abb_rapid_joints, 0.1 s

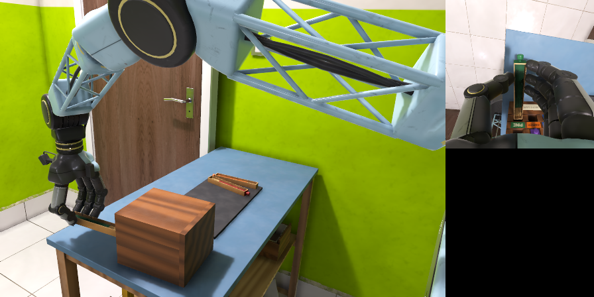R joints -24 70 -34 61 36 58 65, 922 106 863, 1 -3 -100, 24 -97 3, 19, tips 0 -22 175, 30 19 178, 0 20 177, -30 21 178. Torso joints 574. Camera 193 476 1315, 56 -76 -32, -79 -61 5
MoveAbsJ [-23.5,70.1,-34.2,61.2,36.5,58.1,65.3], vmax, fine, tool0;
g_MoveTo 18.8;
Set_thumb [0.0,-21.9,174.8];
Set_index [30.3,19.4,177.9];
Set_middle [0.0,20.3,177.5];
Set_ring [-30.3,20.6,177.8];
Set_torso [573.8];

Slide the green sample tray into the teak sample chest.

MoveAbsJ [-24.1,69.4,-34.3,63.1,36.6,56.8,65.1], vmax, fine, tool0;
g_MoveTo 4.0;
Set_thumb [0.0,-1.7,166.2];
Set_index [30.3,6.9,173.8];
Set_middle [0.0,10.1,173.9];
Set_ring [-30.3,9.6,174.0];
